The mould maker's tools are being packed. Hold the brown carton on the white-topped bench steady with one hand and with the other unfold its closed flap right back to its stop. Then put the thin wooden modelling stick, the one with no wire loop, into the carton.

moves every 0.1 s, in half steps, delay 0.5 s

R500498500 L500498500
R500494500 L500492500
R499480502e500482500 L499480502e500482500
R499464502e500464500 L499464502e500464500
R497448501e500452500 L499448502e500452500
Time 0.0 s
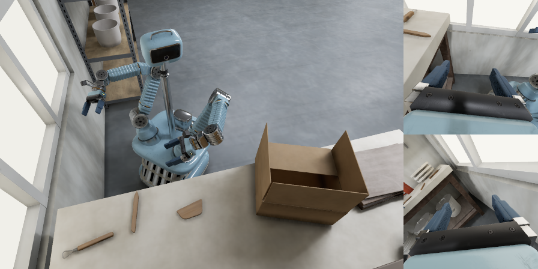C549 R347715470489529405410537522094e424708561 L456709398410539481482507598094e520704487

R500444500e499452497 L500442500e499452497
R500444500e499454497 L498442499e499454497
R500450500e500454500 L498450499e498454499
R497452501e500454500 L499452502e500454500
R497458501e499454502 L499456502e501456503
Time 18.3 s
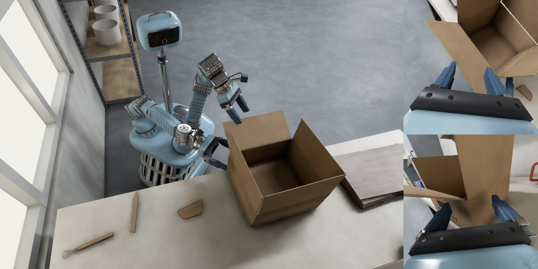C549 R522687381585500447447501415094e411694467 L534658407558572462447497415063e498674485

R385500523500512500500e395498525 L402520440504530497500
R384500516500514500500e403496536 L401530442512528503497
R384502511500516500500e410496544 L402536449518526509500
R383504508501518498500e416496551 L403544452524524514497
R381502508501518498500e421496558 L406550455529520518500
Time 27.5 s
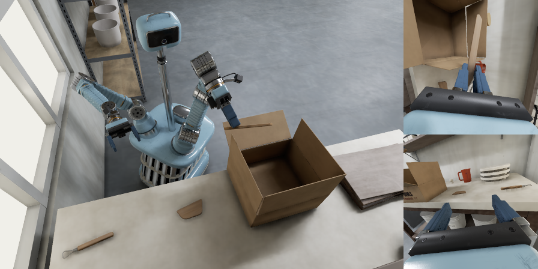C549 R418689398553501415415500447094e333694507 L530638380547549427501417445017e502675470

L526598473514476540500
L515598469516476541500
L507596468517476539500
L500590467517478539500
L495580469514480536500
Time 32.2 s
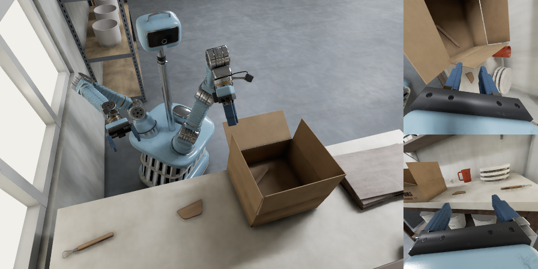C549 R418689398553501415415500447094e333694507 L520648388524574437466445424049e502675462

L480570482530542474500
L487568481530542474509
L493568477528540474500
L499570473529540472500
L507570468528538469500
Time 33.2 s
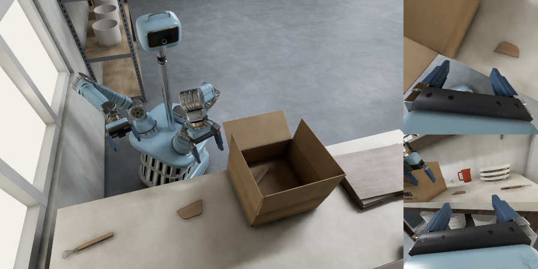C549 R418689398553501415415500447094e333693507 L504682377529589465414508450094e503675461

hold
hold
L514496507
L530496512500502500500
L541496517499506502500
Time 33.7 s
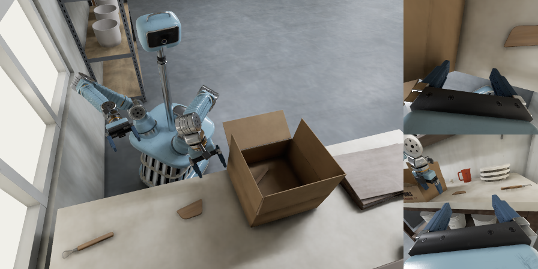C549 R418689398553501415415500447094e333693507 L507696370539588474409533474094e502676457

L542496520499508502500e504496533
L548496525500510500500
L555496528498512499500
L557496529498514499500
L558496532500514500500
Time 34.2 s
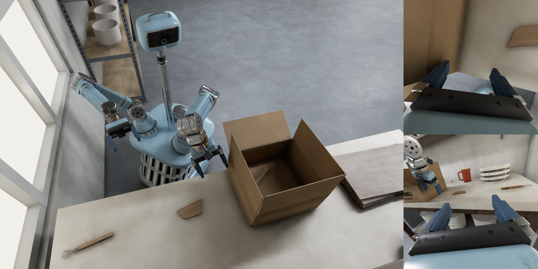C549 R418689398553501415415500447094e333693507 L511696371539588474409533475094e503676459

L556498531500514500500
L557498529500514500500
L550496526500512500500
L541496522500510500500
L523498513
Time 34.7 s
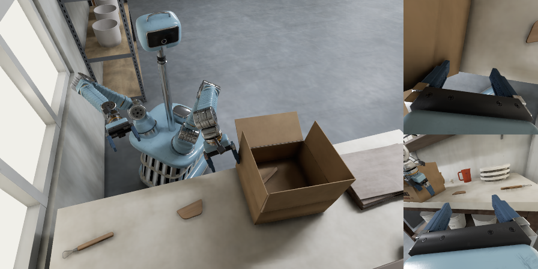C549 R418689398553501415415500447094e333693507 L524696377536588469407532484094e505675469

hold
hold
hold
hold
hold
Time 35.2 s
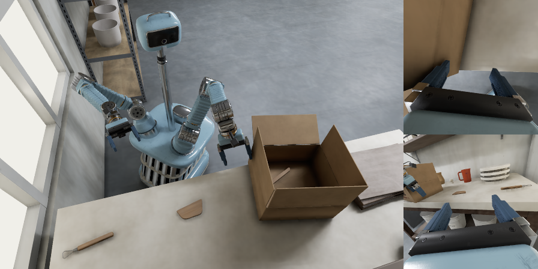C549 R418689398553501415415500447094e333693507 L535696383532588466405532494094e507676476

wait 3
L474494499500502500500
L446488497500506500500
L420484495500508500500
L409482496500510500500
L402482496500510500500
L399482494500510500500
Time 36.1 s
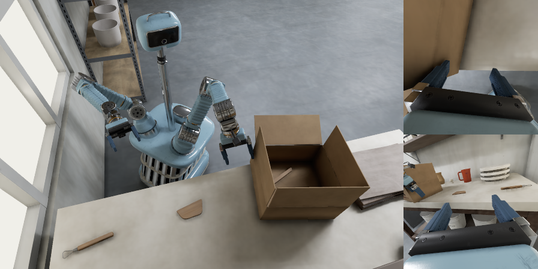C549 R418689398553501415415500447094e333693507 L536696383532588466406532494094e507676476

L401482493500510500500
L405484495499510502500
L424486497499508502500
L445488498
L471492500500502500500
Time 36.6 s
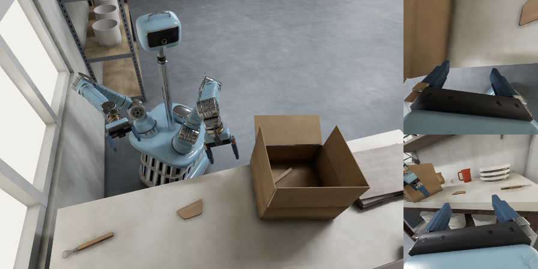C549 R418689398553501415415500447094e333693507 L515692382530588464405533501094e506676474

L488494501500502500500
hold
hold
hold
hold
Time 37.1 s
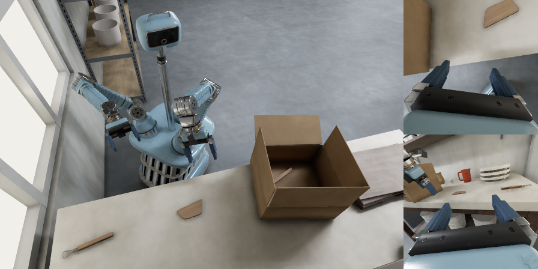C549 R418689398553501415415500447094e333693507 L496690380528588462406532506094e504675469

hold
L504498502
hold
hold
hold
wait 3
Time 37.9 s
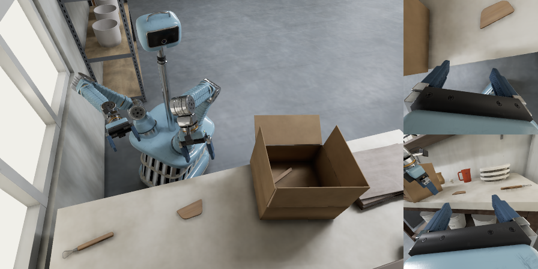C549 R418689398553501415415500447094e333693507 L496690380527588462406532507094e504675469

hold
hold
hold
hold
hold
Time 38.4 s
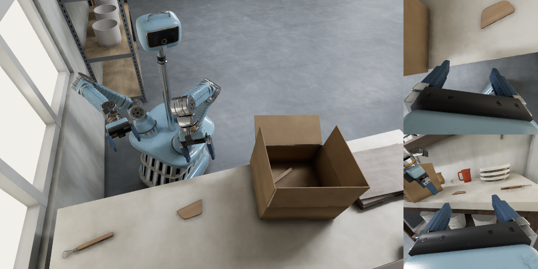C549 R418689398553501415415500447094e333693507 L496690380527588462406532507094e504675469

hold
hold
hold
hold
hold
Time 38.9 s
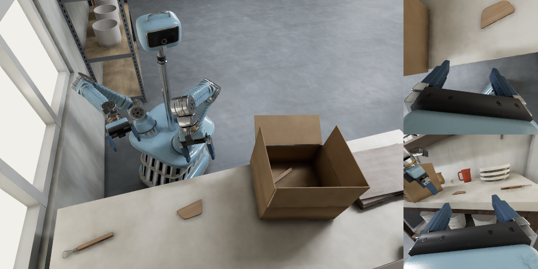C549 R418689398553501415415500447094e333693507 L496690380527588462406532507094e504675469

done
